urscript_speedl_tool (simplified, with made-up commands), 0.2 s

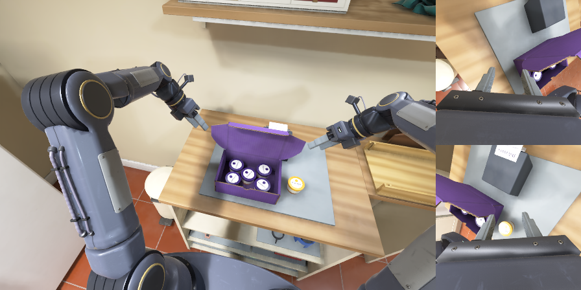R 335 494 429, -48 85 22, 86 41 29, 53. L -67 495 529, 52 85 -4, 63 -41 -66, 53. Base. Camera 663, 0 75 66, 100 0 0

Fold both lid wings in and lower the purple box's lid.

right: speedl(in_tool([0.000, 0.000, 0.000, 0.00, 0.00, 0.00]), a=5)
right: rq_move(132)
left: speedl(in_tool([0.000, 0.000, 0.000, 0.00, 0.00, 0.00]), a=5)
left: rq_move(133)
set_base([0.000, 0.000, 0.00])
